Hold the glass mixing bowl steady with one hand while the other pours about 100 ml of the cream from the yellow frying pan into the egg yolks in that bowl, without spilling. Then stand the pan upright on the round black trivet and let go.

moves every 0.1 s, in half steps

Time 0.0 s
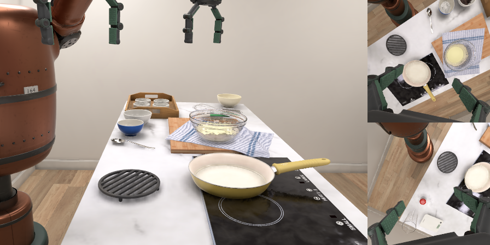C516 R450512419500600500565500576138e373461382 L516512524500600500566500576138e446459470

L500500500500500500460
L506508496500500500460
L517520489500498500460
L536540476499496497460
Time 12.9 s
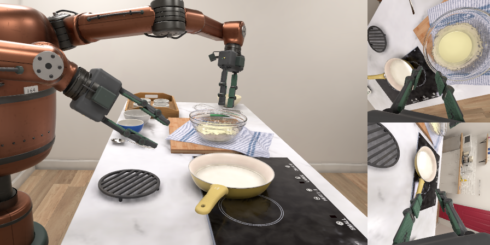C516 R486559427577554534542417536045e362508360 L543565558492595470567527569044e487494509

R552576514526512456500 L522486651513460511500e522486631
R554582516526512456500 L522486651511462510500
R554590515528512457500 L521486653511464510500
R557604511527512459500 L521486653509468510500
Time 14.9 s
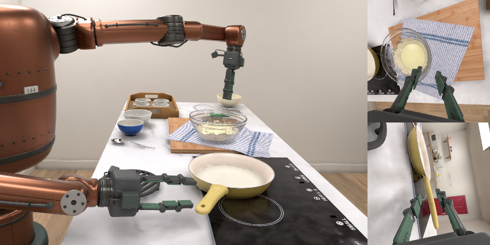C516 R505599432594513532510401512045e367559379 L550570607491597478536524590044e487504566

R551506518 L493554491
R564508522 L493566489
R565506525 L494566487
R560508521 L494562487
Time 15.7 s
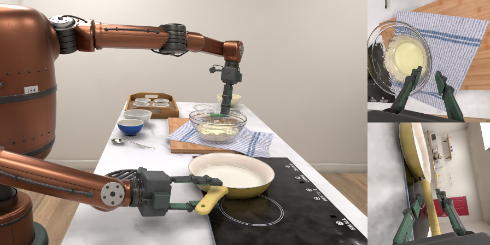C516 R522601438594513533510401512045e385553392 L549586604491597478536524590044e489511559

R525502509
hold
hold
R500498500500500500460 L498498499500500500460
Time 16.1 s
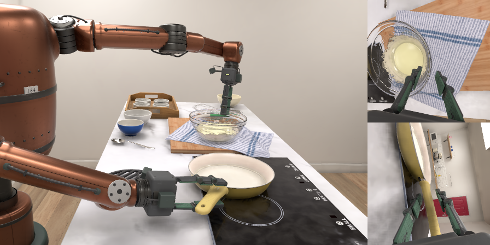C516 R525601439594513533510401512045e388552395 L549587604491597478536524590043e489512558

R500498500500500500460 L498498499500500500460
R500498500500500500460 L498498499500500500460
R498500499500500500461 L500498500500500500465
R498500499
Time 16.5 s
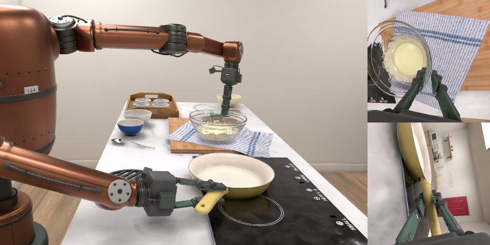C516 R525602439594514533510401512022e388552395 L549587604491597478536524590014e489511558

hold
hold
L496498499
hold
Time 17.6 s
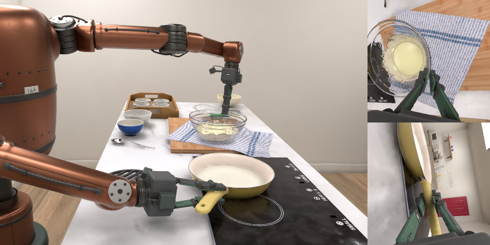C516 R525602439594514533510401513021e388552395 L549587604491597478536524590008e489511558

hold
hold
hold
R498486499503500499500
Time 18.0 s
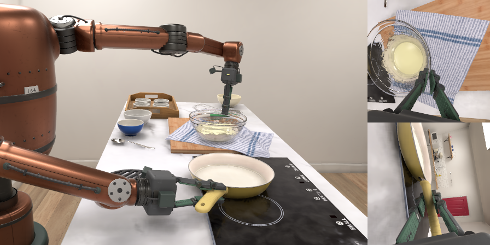C516 R525601439594514532511401513021e388552395 L549587604491597478536524590008e489511558

R498474499505500498500
R498454499508500496500
R498440499512500496500
R497434501515500494500
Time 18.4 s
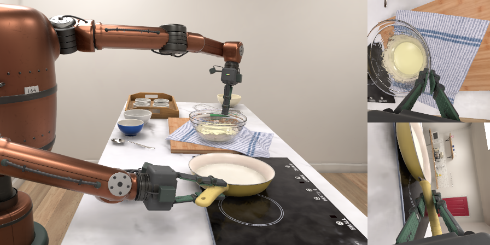C516 R525597438594516532511402515022e387550392 L549587604491597478536524590008e489511558

R497440503517500493500
R496456501
hold
hold
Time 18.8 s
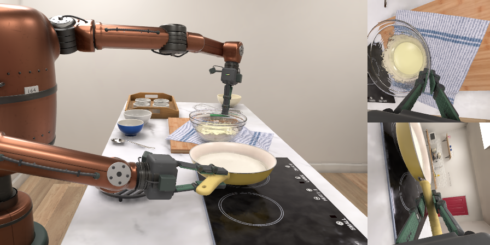C516 R525590439594514532510401511022e386548390 L549587604491597478536524590008e489511558

hold
R498492499513500494500
R498494499515500494500
R497494501515500494500
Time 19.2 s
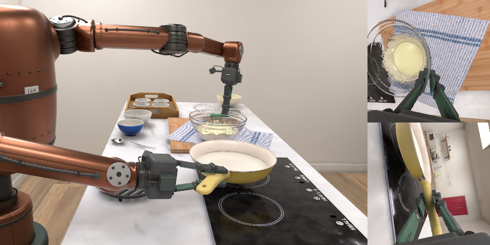C516 R525590439594512533509401510022e386548390 L549587604491597478536524590008e489511558

hold
R496494501510500495500
R496494501
hold
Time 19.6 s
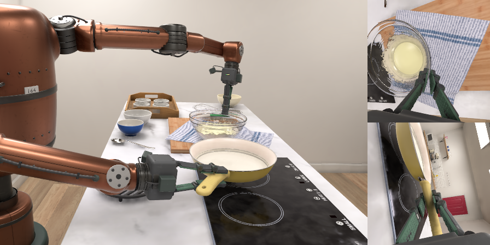C516 R525590439594511533509401508022e386549390 L549587604491597478536524590008e489511558

hold
R497494501510500497500
hold
hold
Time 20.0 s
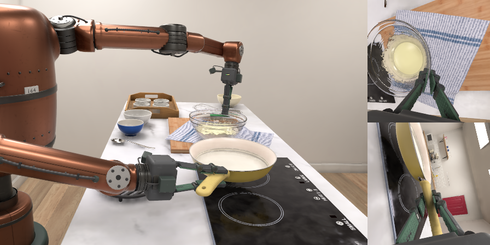C516 R525590439594511533509401508022e386549390 L549587604491597478536524590008e489511558

hold
R495480502
R495466507
R495442515
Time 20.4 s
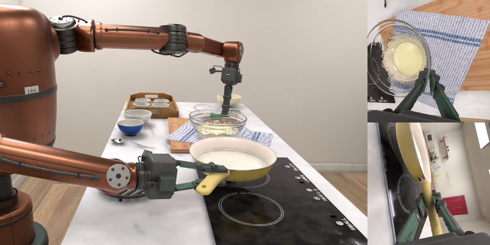C516 R525589439594511533509401508022e386549390 L549587604491597478536524590008e489511558

R493424525
R493406544510498495500
R493398563511494493500
R496404592511490493500
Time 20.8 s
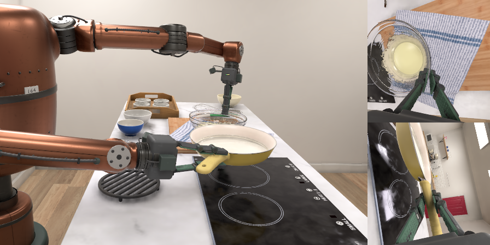C516 R524577444594512533510401508022e385548388 L549587604491597478536524590008e489511558

R501420613509488493500
R504446628508486494500
R506468635508486494500
R505468637503484497500
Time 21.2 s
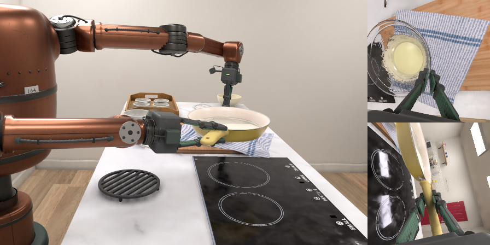C516 R525568462592510539508401508022e389548394 L549587604491597478536524590008e489511558

R505458631496486499500e551464556
R502436621487488502500e551448547
R497420613482490502500e548444544
R494416604479494505500e547446548
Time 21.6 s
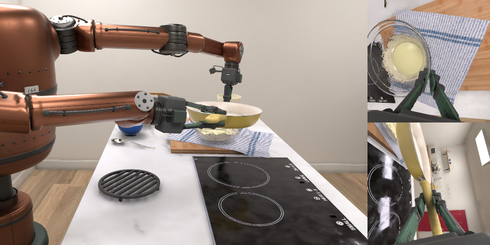C516 R527561481589516543509402518022e397541402 L549587604491597478536524590008e489511558

R492414603480496504500e543450553
R489424606482496504500e543454564
R486436607484498503500e541460571
R484456600489498500500e533474569
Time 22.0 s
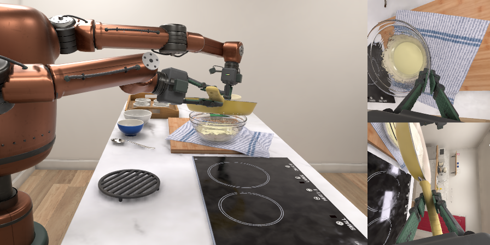C516 R526550498587527541513407534022e404531410 L549587604491597478536524590008e489511558

R483474585496498501500e525492562
R487482561500498500500e518498546
R491480537500498500500e515490531
R495474520498498499500e514482522
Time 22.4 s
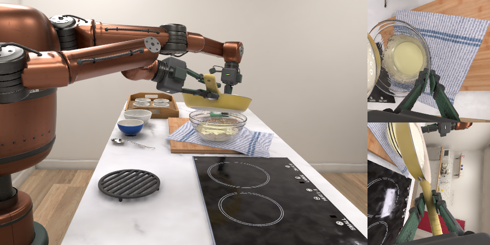C516 R525547509586531540514410540022e408527418 L549587605491597478536524590008e489511559

R497472514498500499500e512480519 L497498497
R498470512498500499500e512480521
R500470513498500499500e511480523
R500470513496500499500e511480523
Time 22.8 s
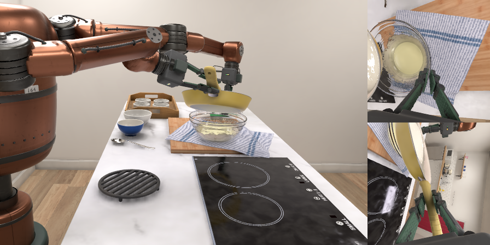C516 R525544511586535537515413546022e409521421 L549587604491597478536524590008e489511559

R500470513496500499500e511478523
R500472513496500501500e511480523
R500472513498500499500e511482523
R498474512500500500500e509486522
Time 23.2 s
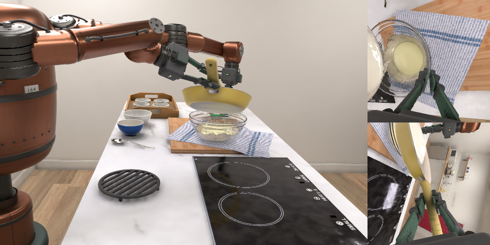C516 R525540514585539535517416552022e411516425 L549587604491597478536524590008e489511559

R499478508501502498500e507490517
Re502498511
R497488501e504504506 L496498499
Re501508503
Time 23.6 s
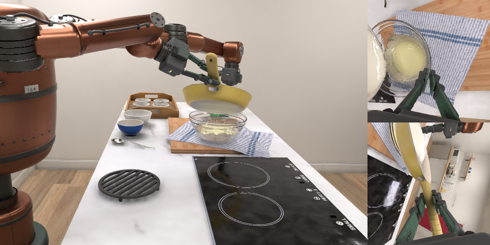C516 R526538515585540533517418555022e411513427 L549587604491597478536524590007e489511559

Re503510499
Re500510500 L496498499
Re500510500
Re500510500
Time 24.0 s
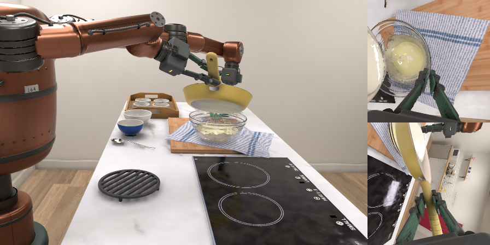C516 R526538515585540533517418555022e411513427 L549587604491597478536524590007e489511559

R494494498507498498500e503510499
Re500510500
Re500510500
R496494499e500510500
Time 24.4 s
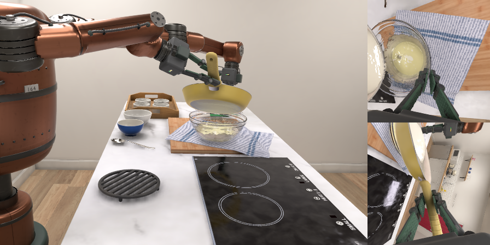C516 R526538515585541533517419555022e411513427 L549587604491597478536524590007e489511559

Re500510500
Re502510501
Re502510501
hold
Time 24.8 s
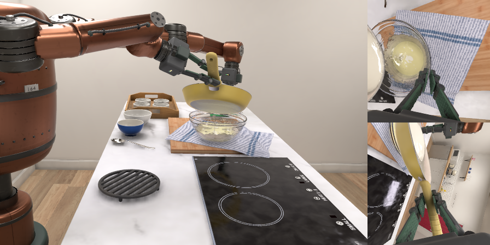C516 R526538515585540533517418555022e411514427 L549587604491597478536524590007e489511559

hold
hold
hold
hold
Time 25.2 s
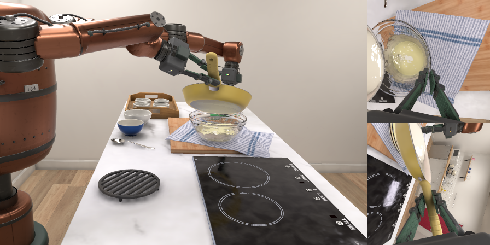C516 R526538515585541533517418555022e411513427 L549587604491597478536524590007e489511559

hold
hold
hold
hold
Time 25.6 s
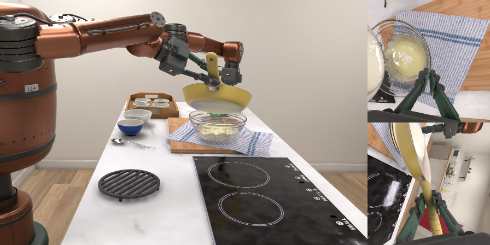C516 R526538515585540533517418555022e411513427 L549587604491597478536524590007e489511559

hold
R497490501505500498500
R499486504503500499500
R499482510500500500500
